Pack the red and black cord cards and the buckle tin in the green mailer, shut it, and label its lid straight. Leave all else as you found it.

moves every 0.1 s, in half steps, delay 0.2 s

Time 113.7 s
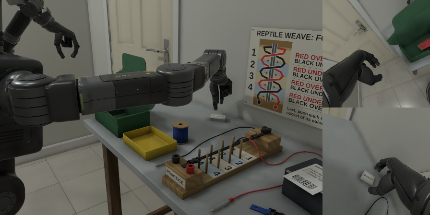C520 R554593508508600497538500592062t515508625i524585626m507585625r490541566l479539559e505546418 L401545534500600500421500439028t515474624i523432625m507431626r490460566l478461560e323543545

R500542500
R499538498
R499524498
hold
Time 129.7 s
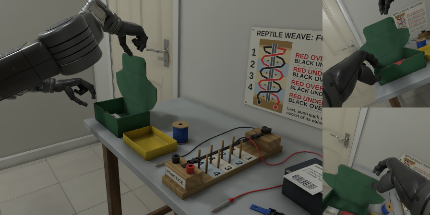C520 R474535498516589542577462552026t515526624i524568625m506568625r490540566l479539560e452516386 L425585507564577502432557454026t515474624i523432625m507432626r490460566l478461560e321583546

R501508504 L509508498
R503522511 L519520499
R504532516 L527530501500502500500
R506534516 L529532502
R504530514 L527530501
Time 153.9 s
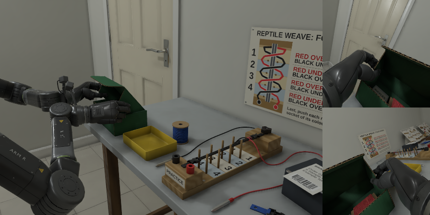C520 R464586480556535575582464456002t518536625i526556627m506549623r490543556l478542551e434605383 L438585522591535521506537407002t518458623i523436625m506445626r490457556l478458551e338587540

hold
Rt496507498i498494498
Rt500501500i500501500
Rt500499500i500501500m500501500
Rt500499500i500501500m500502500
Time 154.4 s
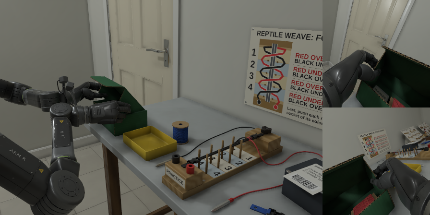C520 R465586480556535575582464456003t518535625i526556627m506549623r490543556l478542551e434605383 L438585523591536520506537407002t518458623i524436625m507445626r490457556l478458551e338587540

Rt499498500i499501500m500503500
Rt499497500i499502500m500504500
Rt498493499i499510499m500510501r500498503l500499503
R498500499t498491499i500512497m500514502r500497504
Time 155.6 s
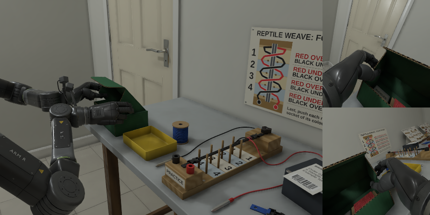C520 R463587479555536575583463458026t515526624i524568625m506567625r490540565l479539558e435605382 L438585522591536520506537407002t518458623i523437625m507445626r490457556l478458551e338587540

R512474429496474501500t500494500i500506500m500506500e525454382
R512462437489470503500t500489500i500511500m500512500e532434388
R501448461480472505500t500484500i500516500m500516501e535428429
R489444487473478507500t500483500i500517500m500517501e539436480
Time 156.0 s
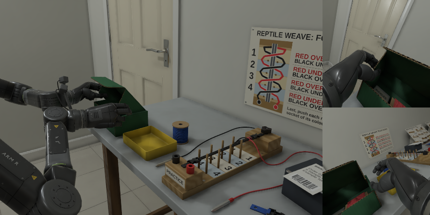C520 R463584468545538581588463469032t515523625i524570626m506570625r490540566l478539559e437600368 L438585522591536520506537407002t518458623i523438624m507445626r490457556l478458551e338588540

R480440505467482505500t500487500m500512500e542444520
R476442512465484507500e543444539
R476440512465484507500
R476442512467484507500i500501500
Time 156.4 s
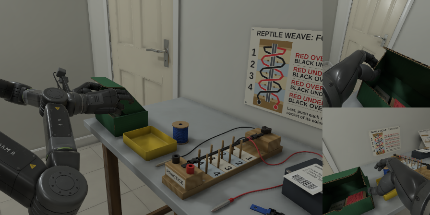C520 R460572466529558576593463492070t515504625i524589626m506590625r490540566l478539559e447585363 L438585522591536520505537407001t518458623i523438624m507445626r490457556l478458551e338588540

R478442512467484507500
R478442512465484507500
R476440512465484507500
R476442512465484507500e522426560
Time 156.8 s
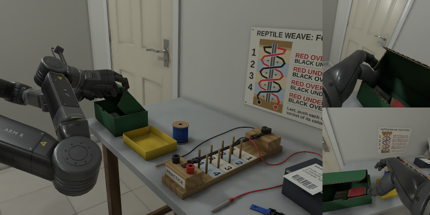C520 R455563468520573565594467508072t515503625i524590626m506590625r490540566l478539559e452576371 L438585522591536520506537407001t518458623i523438624m507445626r490457556l478458551e338587540

R477444516465484507500e520420555
R478448521467482507500e512412551
R479456531467484507500e505410549 Le501494502
R482464541467484507500e498408551
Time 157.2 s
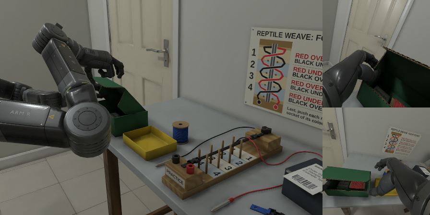C520 R451552470510588547594476526072t515503625i524590626m506590625r490540566l478539559e457561383 L438585522591536520506537407001t518458623i523438624m507445626r490457556l478458551e338588540

R484474558465484505500e491414560
R487488575467484505500e483418568
R491504591469484506500e475426574
R496518601472486504500e468446584
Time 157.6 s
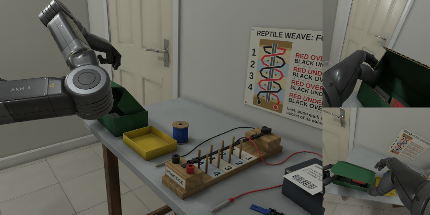C520 R447547479501597525591488541072t515503625i524590626m506590625r490540566l478539559e457543394 L438585522591536520506537407001t518458623i523438624m507445626r490457556l478458551e338587540

R500526604476488504500e464472592
R502532604478490504500e455472591
R502528590482492503500e454474581
R501520569487494501500
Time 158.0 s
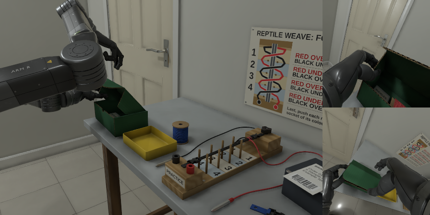C520 R446551498495600505587501550072t515503625i524590626m506590625r490540566l478539559e451532411 L438585522591536520505537407001t518458623i523438624m507445626r490457556l478458551e338587540

R501514542494496500500 Lt496493497m500505497
R501506519
hold
hold
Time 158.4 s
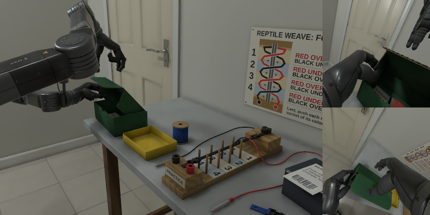C520 R447554511494600496584508553072t515503625i524590626m506590625r490540566l478539559e443528424 L438585522591536520505537407001t518458623i523438624m507446626r490457556l478458551e338587540

hold
hold
R498516493500502500500
R495534488499504502500
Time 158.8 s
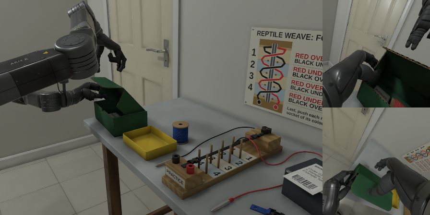C520 R447555511494600496584507553072t515503625i524590626m506590625r490540566l478539559e443528425 L438585522591536520505537407001t518458623i523438624m507445626r490457556l478458551e338587540

R497550489498504506500
R500552492495504509500
R505554497492502514500
R510552503489500518500
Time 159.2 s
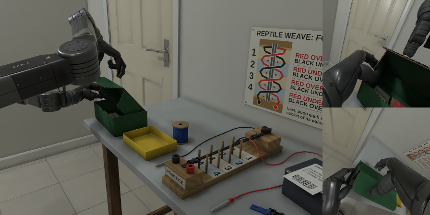C520 R446562509491600496585510551072t515503625i524590626m506590625r490540566l478539559e444532424 L438585522591536520505537407001t518458623i523438624m507445626r490457556l478458551e338587540

R515548506489500516500t499501500 Lt496496499i499502500m499504499
R516542509493500509500
R516534509496500507500t499504500
R515530506496500507500 Lt497494498i500501500
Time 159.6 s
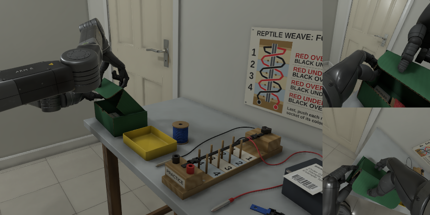C520 R448572510481597489584523549075t515500624i524590626m506590625r490540566l478539559e444538426 L438585522591536520505537407002t517459624i523438625m507446626r490457556l478458551e338587540

R510520503t500507500
Rt500507501i500499500m500498500
R501506496t500510501i500497500m500495500r500500498l500500499
Rr500500497l501500497
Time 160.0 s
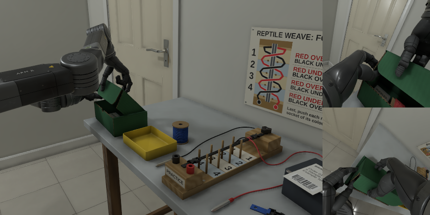C520 R450576512477596486583527549076t515500624i524590626m506591625r490540566l478539559e442540428 L438585522591536520505537407002t516459624i523438625m507446626r490457556l478458551e338587540

hold
Rr500500497
Rt500507500m500497500r500500497l500500498
Rt500504500i499500500m500498500l500500498 Lt499495498m500502499
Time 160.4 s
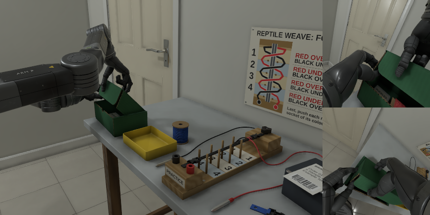C520 R450576512477596487583526549073t515502624i524589625m506590625r490540563l479539557e443540428 L438585522591536520505537407002t516459624i523439625m506446626r490457556l478458551e338587540

Rt500503500r500501498l500501498 Lt499498500m500501500
Rt500502501i500501500m500499501r500501500l500501500 Lt500501500i500499500m500499500
R499504496499500502500l500500501 Lt500501500i500498500
Rt500503501r500500502l500499502 Lt500502500i500497500m500497500
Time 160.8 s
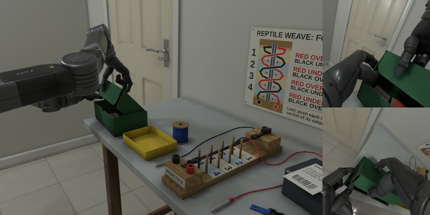C520 R450577512477597487583526549074t515501624i523590625m506590625r490541560l479540554e443540428 L438585522591536520505537407003t516460624i523439625m507446626r490457556l478458551e338587540

Rt499507500i500499500m500497500 Lt500502500i500497500m500497500
Rt499511500i500498500m500496500 Lt500506500i500495500m500494500r500500501l500500501
Rr499500499l500501499 Lt499509500i500493501m500489500r500502504l500502504
Rt499509501 Lt499509500i501495500m500491499r500501504l500501503
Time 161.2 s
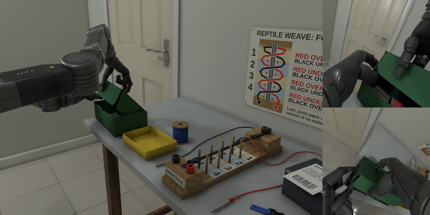C520 R450577512477596487583527549076t515499624i524590625m506590625r490541562l478539556e443540428 L438585522591536520505537407008t516463624i523435625m507443626r490457556l478458551e338587540

Li501498500r500502506l501502505
Rr500501498l501500499 Li501502500l501500503
Rt499506500m500497500l501500498 Li500503500r500501505l500500503
Rt499505500 L497498497i500504500r500500502l500500502
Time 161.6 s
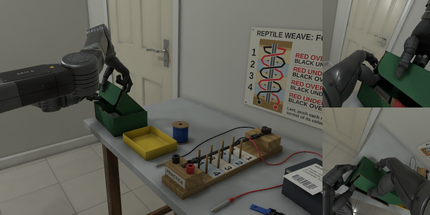C520 R450577512477597487583526549073t515501624i524589625m506590625r490541561l478540555e443541428 L438585522591536519505537407025t515472624i524430625m507434625r490459562l478460556e338587540

Rm500498500 L482498489i500502500r500500502
Rt499504500i500500501l500500501 L465496484
Rt499503500i500501500m500499501r500500501 L446492499500508500500r500500501l501500501
R497502497500500500500r500499502l500500502 L435484523500518500500t500502500i500498500m500498500e404464544
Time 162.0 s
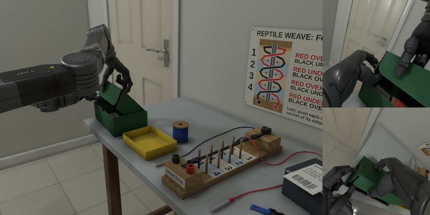C520 R451577512477596487583526549073t515501624i524589625m506590625r490542559l479540553e443541428 L436585521591536519505537407024t515472624i524434625m507433625r490460565l478460558e337587540

R495506495501500496500t499505501e507498491 L432476543502528507500e376434554
R492510491505498491500i500499500r500500501 L437470545504532514500l500501501e370416546
R491514489510498486500t500506501 L446466528506528523500e391416531
R489516488514498481500t500509501i500498500m500496500 L458464509511524528500e424422520
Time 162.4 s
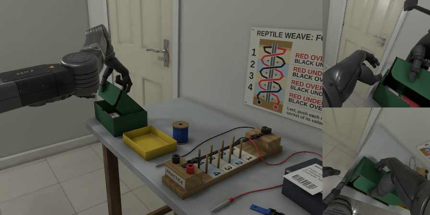C520 R450577512479597488584524549076t515499624i524590625m506590625r490541561l478540555e443540428 L424582526592539507492538408027t515474624i524432625m507432625r490460566l479460559e321581547

R487520488515500477500t500510501r500500499l501500499 L466466496512522532500
R487524488515500475500r500500498 L466468496512520532500
R487524488516500473500t499508500i500498500 L465466498512518532500
R487524488515500475500t499505500 L466466496514520533500
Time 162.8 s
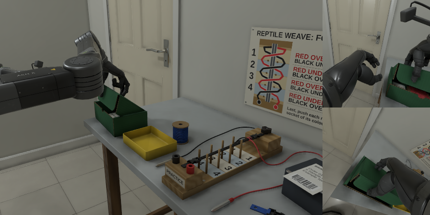C520 R448580510494600497586507551073t516502625i524589625m506590625r490541561l479540555e447542423 L415577528583556496469539414028t515474624i524432625m507431625r490460566l479461560e304565552

R487520488509500484500t500501500i500499500m500499500r500500501 L466466495511520534500
R485516487t500499500m500499500 L466466495511520534500
R486512490496500505500t500499500i500501500m500499500 L468466495512520532500
R490510491494500513500i500499500m500498500 L468468495512520532500
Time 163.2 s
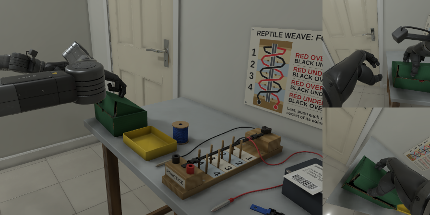C520 R446584509509599505585490551075t516501624i524591625m506592625r490541560l479540554e449544419 L407571528567574491449537422028t515474624i524432625m507431625r490460566l479461560e295555553

R491510493492500514500t500499500i500499500m500498500 L468468495512518532500
R491512493492500514500t500498500i500500501m500499500 L466468495513520535500
R491510493492500514500i500502500m500499501 L466468495513520535500
R492510491492498512500t500500501i500501500m500497501 L467470493512520532500
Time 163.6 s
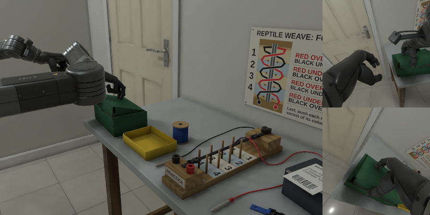C520 R445585508503600502586496551079t516500624i524593625m507596624r490541561l479540555e449545419 L400565527548587490432530433028t515474624i524432625m507431625r490460566l479461560e292548552

R491508493493498509500t500498500i499505500m499500501r500500502l500500502 L469470491512520532500
R491510493495500509500t500497500m499499501l500499503 L469470493511520534500
Ri500502501m499498502r500500502l500498503 L469468493511520534500
R495506495496500505500t499498500r500500502l500499503 L469470493512518532500
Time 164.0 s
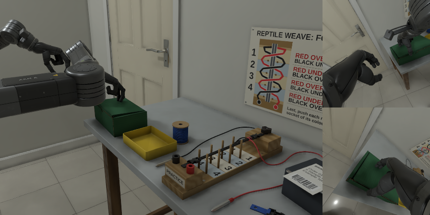C520 R444586508497600498586504552085t516498625i524597625m506600624r490541562l479540556e448546420 L393560526525597493418517446028t515474624i524432625m507431625r490460566l479461560e294544552

R497506495i500499500r500500502 L473474492511516528500e524474503
Rm500495502r500500502 L479480494510514524500
R497504495499500504500m500494501 L487486496506508514500
Rm500494501r500499501
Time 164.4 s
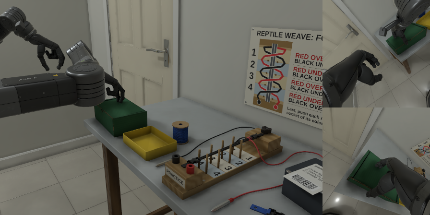C520 R443587507495600497586506551089t515495625i524597626m506601626r490541564l478539559e448546420 L386555526504600498410503457028t515474624i524432625m507431625r490460566l479461560e299539553

Rm500493500
Rm499492500
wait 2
Rm500494501
L499498496
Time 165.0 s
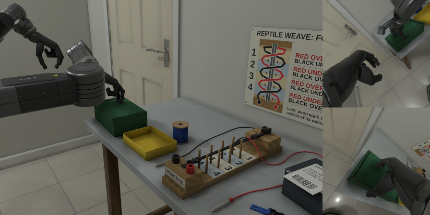C520 R443587507495600497585506551087t515495625i523598625m506598625r490540566l478539559e448546420 L384554526500600500409500459028t515474624i524432625m507431625r490460566l479461560e301537553

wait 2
L501498496
hold
Rm500495501
R497494497
R497474497
R498452493t500504500i500495500m500495500 L499498498
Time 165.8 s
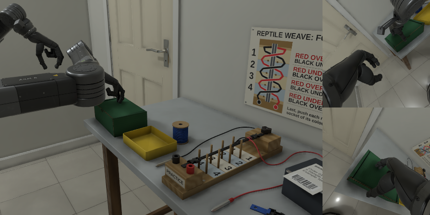C520 R443587507495600497586506551087t515495625i523598625m506597625r490540566l478539559e448546420 L385554526500600500409500459028t515474624i524432625m507431625r490460566l479461560e301537553

R500434485t500510500i500489500m500493499
R504436464500498500500t500510500i500488500m500489499e511466474
R506448433502494499500t500510500i500489500m500488500e526472445
R512460408502492499500t500510500i500488500m500488500
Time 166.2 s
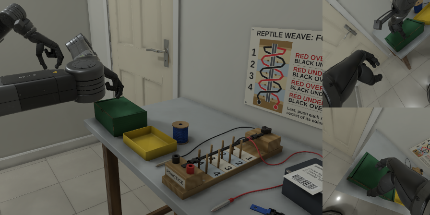C520 R443578506494600496585507551072t515502625i523590625m506588625r490540566l478539559e449541418 L384554526500600500409500459028t515474624i524432625m507431625r490460566l479461560e301537553

R511468395502492499500t500509500i500488500m500488500
R512468391501492498500t500509500i500488500m500489500
R511470389501492498500t500509500i500495500m500495500
R510472391501490498500t500510500i500495500m500496500e515492394
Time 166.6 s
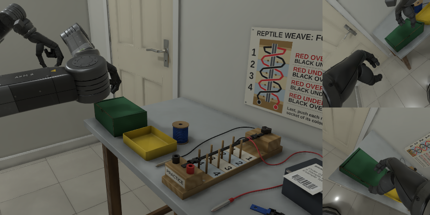C520 R445571491495600498583506555048t515513625i523577626m506575625r490540566l478539559e454539405 L385554525500600500409500459028t515474624i524432625m507431625r490460566l479461560e301538553

R511472389501490498500t500502499m500497499
R512472391501490498500t501512497i499490498m500492498r500500498l501500499
R512472391501492498500t500504500i500498500m500500501r500500501l501500500
R512472391501492498500t501510498i500497499m500498499r500500499l500500499
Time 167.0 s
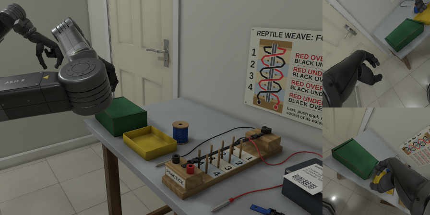C520 R447565469497600499580503560031t515523625i523569626m506567625r490540566l478539559e458538384 L385554526500600500409500459028t515474624i524432625m507431625r490460566l479461560e301537553

R510470391501492498500t500498501i501503501m500504501r500500501l500500501
R510472391500490500500
R509472394500490500500t499496501
R510476407501492498500i500501500
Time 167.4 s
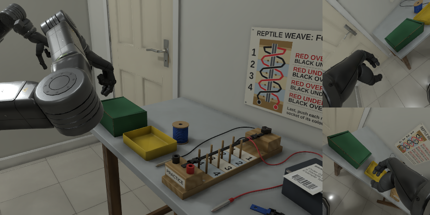C520 R450560447499600500576501565019t516530623i523565625m506565624r490540565l479539559e455539361 L385554526500600500409500459028t515474624i524432625m507431625r490460566l479461560e301538553

R508480427
R505486454500496500500
R500492479
hold
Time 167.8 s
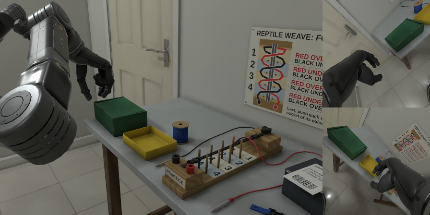C520 R452555427500600500572500569026t515526624i524567625m506568625r490540566l479539560e447541339 L385554525500600500409500459028t515474624i524432625m507431625r490460566l479461560e301538553

hold
hold
B501497500
B503486499
